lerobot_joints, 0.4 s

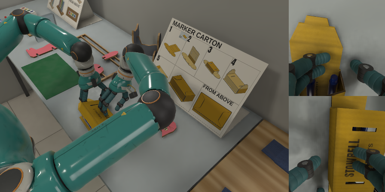R joints 130 43 -91 82 -50 88 63, 459 -13 56, -46 8 -89, -89 -1 46, 48, tips 0 -33 146, 12 32 147, -12 31 146. L joints 119 64 -81 118 -83 76 77, 452 90 18, -1 -12 -99, 100 -3 -1, 33, tips 0 29 146, 12 -18 143, -12 -25 146. Torso joints 305. Base. Camera 158 -535 712, 47 52 -71, 74 -68 -1
{"right_j1.pos": 129.7, "right_j2.pos": 43.5, "right_j3.pos": -91.2, "right_j4.pos": 82.4, "right_j5.pos": -50.1, "right_j6.pos": 87.9, "right_j7.pos": 62.6, "right_grip.pos": 38, "right_thumb_x.pos": 0.0, "right_thumb_y.pos": -33.3, "right_thumb_z.pos": 145.6, "right_index_x.pos": 11.5, "right_index_y.pos": 32.4, "right_index_z.pos": 146.8, "right_middle_x.pos": -11.5, "right_middle_y.pos": 31.4, "right_middle_z.pos": 146.5, "left_j1.pos": 118.9, "left_j2.pos": 64.4, "left_j3.pos": -80.9, "left_j4.pos": 117.9, "left_j5.pos": -83.3, "left_j6.pos": 75.9, "left_j7.pos": 77.5, "left_grip.pos": 27, "left_thumb_x.pos": 0.0, "left_thumb_y.pos": 29.0, "left_thumb_z.pos": 145.8, "left_index_x.pos": 11.5, "left_index_y.pos": -17.7, "left_index_z.pos": 143.2, "left_middle_x.pos": -11.5, "left_middle_y.pos": -25.3, "left_middle_z.pos": 145.9, "t1.pos": 304.6, "forward.pos": 0.0, "left.pos": 0.0, "turn_left.pos": 0.0}

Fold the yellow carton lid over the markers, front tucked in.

{"right_j1.pos": 129.7, "right_j2.pos": 43.5, "right_j3.pos": -91.2, "right_j4.pos": 82.6, "right_j5.pos": -50.2, "right_j6.pos": 87.7, "right_j7.pos": 62.7, "right_grip.pos": 38, "right_thumb_x.pos": 0.0, "right_thumb_y.pos": -33.3, "right_thumb_z.pos": 145.7, "right_index_x.pos": 11.5, "right_index_y.pos": 31.2, "right_index_z.pos": 146.4, "right_middle_x.pos": -11.5, "right_middle_y.pos": 31.6, "right_middle_z.pos": 147.0, "left_j1.pos": 118.0, "left_j2.pos": 64.3, "left_j3.pos": -81.6, "left_j4.pos": 118.2, "left_j5.pos": -84.0, "left_j6.pos": 75.3, "left_j7.pos": 77.7, "left_grip.pos": 48, "left_thumb_x.pos": 0.0, "left_thumb_y.pos": 33.8, "left_thumb_z.pos": 147.3, "left_index_x.pos": 11.5, "left_index_y.pos": -48.9, "left_index_z.pos": 149.0, "left_middle_x.pos": -11.5, "left_middle_y.pos": -38.5, "left_middle_z.pos": 148.2, "t1.pos": 304.1, "forward.pos": 0.0, "left.pos": 0.0, "turn_left.pos": 0.0}
